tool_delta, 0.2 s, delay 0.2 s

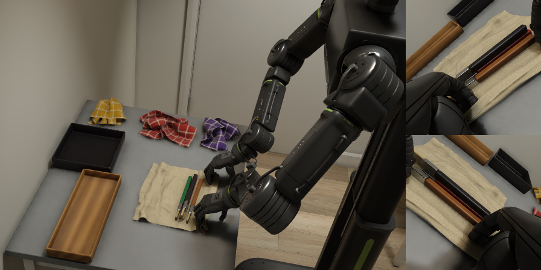R 168 1094 1120, 3 99 -10, -98 4 19, 43, tips 12 12 104, 18 67 105, 4 68 105, -11 67 102, -23 69 92. L 142 1093 979, 5 100 8, 98 -4 -19, 45, tips 13 -11 105, 18 -70 106, 3 -68 105, -11 -67 103, -23 -68 91. Base. Camera 1111, 7 63 77, 99 -11 0

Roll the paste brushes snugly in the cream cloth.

R501496498503500500487t500508500i500493500m500494500r500492500l500492500 L500503497498499500487t500494500i500507500m500508500r500509500l500508500 B500500500
